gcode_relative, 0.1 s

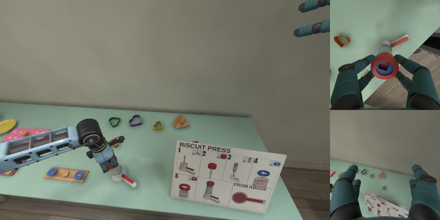R 400 -300 684, 84 23 -50, 22 -97 -9, 112, tips 19 -66 131, 19 66 131, -19 66 131, -19 -66 131. L 372 242 169, 0 0 -100, -85 -52 0, 38, tips 20 26 130, 19 -28 130, -19 -27 131, -19 27 130. Base. Head 0 45. Camera 131 -1 732, 71 0 -71, 0 -100 0

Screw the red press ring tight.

T2 G91 G1 X0.2 Y0.0 Z0.8 A-0.2 B-0.1 C-4.7 S23.5
